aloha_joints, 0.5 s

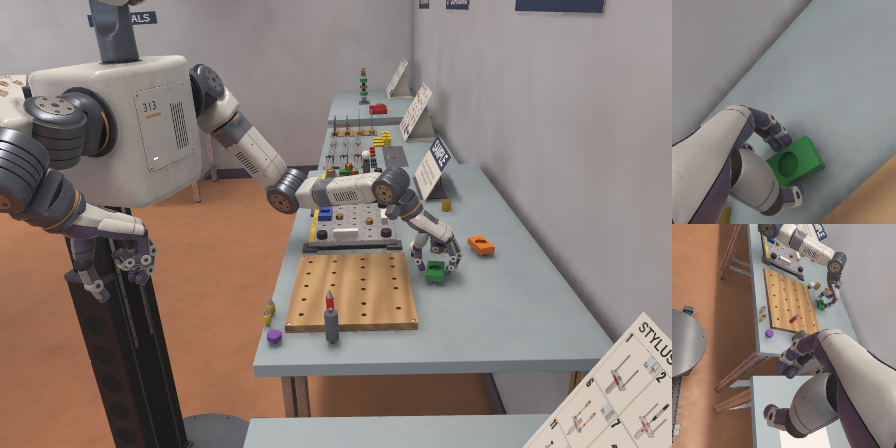R joints 62 113 -65 125 133 -67 -71, 295 -381 255, 0 0 -100, 26 97 0, 39, tips 15 20 124, 24 74 126, 6 74 125, -10 40 66, -22 39 59. L joints 29 16 -21 83 11 -70 23, 649 213 14, 0 0 -100, -100 -6 0, 47, tips 15 -17 124, 24 -78 125, 6 -79 125, -10 -40 66, -21 -39 59. Torso joints 792. Base. Camera 792 -872 589, -31 87 -39, 95 31 -5
[0.498, 0.285, -0.368, 1.452, 0.186, -1.227, 0.397, 0.49, 0.015, -0.017, 0.124, 0.024, -0.078, 0.125, 0.006, -0.079, 0.125, -0.010, -0.040, 0.066, -0.021, -0.039, 0.059, 1.078, 1.979, -1.137, 2.189, 2.327, -1.171, -1.235, 0.41, 0.015, 0.020, 0.124, 0.024, 0.074, 0.126, 0.006, 0.074, 0.125, -0.010, 0.040, 0.066, -0.022, 0.039, 0.059, 0.792, 0.000, 0.000, 0.000]

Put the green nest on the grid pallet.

[0.494, 0.284, -0.368, 1.445, 0.183, -1.213, 0.397, 0.42, 0.015, -0.018, 0.124, 0.024, -0.076, 0.125, 0.006, -0.077, 0.125, -0.010, -0.040, 0.067, -0.021, -0.040, 0.059, 1.077, 1.979, -1.137, 2.189, 2.327, -1.171, -1.235, 0.41, 0.015, 0.019, 0.124, 0.023, 0.074, 0.126, 0.007, 0.074, 0.125, -0.010, 0.040, 0.066, -0.021, 0.040, 0.059, 0.792, 0.000, 0.000, 0.000]
